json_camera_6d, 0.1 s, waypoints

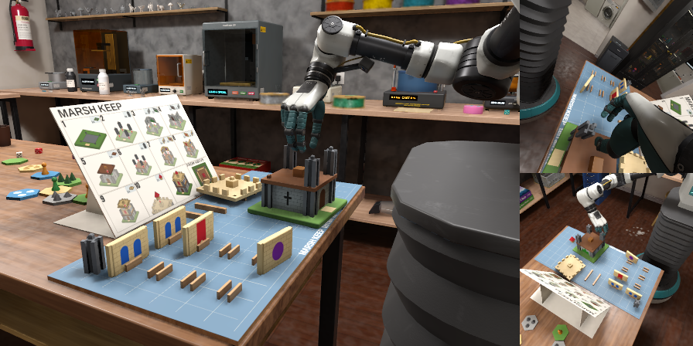R 101 -63 858, -1 97 25, -66 18 -73, 37, tips 15 20 124, 24 73 125, 6 73 125, -10 40 66, -21 39 59. Base. Camera 357, 0 -96 -27
{"arm": {"position": [0.101, -0.063, 0.858], "rotation": [0.752, 0.169, -0.637, -0.659, 0.181, -0.730], "gripper": 0.037, "thumb": [0.015, 0.020, 0.124], "index": [0.024, 0.073, 0.125], "middle": [0.006, 0.073, 0.125], "ring": [-0.010, 0.040, 0.066], "little": [-0.021, 0.039, 0.059]}, "base": [0.000, 0.000, 0.000]}

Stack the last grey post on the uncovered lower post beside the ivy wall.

{"arm": {"position": [0.079, -0.070, 0.873], "rotation": [0.585, 0.215, -0.782, -0.811, 0.139, -0.569], "gripper": 0.038, "thumb": [0.015, 0.020, 0.124], "index": [0.024, 0.072, 0.125], "middle": [0.006, 0.073, 0.125], "ring": [-0.010, 0.040, 0.066], "little": [-0.022, 0.039, 0.059]}, "base": [0.000, 0.000, 0.000]}
